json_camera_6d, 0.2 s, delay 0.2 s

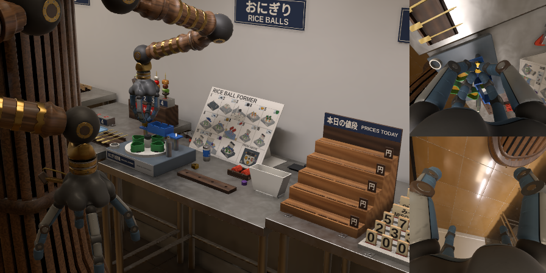R -265 243 1262, -1 95 32, 92 -12 37, 195, tips 0 -110 179, 109 0 179, 0 109 179, -109 0 179. L -262 -81 2444, 0 94 33, 28 -31 91, 15, tips 0 17 179, 17 0 179, 0 -18 179, -17 0 179. Base. Camera 883, 1 -95 -33
{"right": {"position": [-0.265, 0.243, 1.262], "rotation": [-0.387, -0.302, 0.871, 0.922, -0.118, 0.369], "gripper": 0.195, "thumb": [0.000, -0.110, 0.179], "index": [0.109, 0.000, 0.179], "middle": [0.000, 0.109, 0.179], "ring": [-0.109, 0.000, 0.179]}, "left": {"position": [-0.262, -0.081, 2.444], "rotation": [-0.960, -0.093, 0.265, 0.281, -0.314, 0.907], "gripper": 0.015, "thumb": [0.000, 0.017, 0.179], "index": [0.017, 0.000, 0.179], "middle": [0.000, -0.018, 0.179], "ring": [-0.017, 0.000, 0.179]}, "base": [0.000, 0.000, 0.000]}

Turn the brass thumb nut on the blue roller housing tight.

{"right": {"position": [-0.264, 0.243, 1.262], "rotation": [-0.387, -0.303, 0.871, 0.922, -0.118, 0.369], "gripper": 0.195, "thumb": [0.000, -0.110, 0.179], "index": [0.109, 0.000, 0.179], "middle": [0.000, 0.109, 0.179], "ring": [-0.109, 0.000, 0.179]}, "left": {"position": [-0.262, -0.077, 2.446], "rotation": [-0.936, 0.109, -0.334, -0.352, -0.305, 0.885], "gripper": 0.015, "thumb": [0.000, 0.016, 0.178], "index": [0.017, 0.000, 0.179], "middle": [0.000, -0.017, 0.179], "ring": [-0.017, 0.000, 0.179]}, "base": [0.000, 0.000, 0.000]}
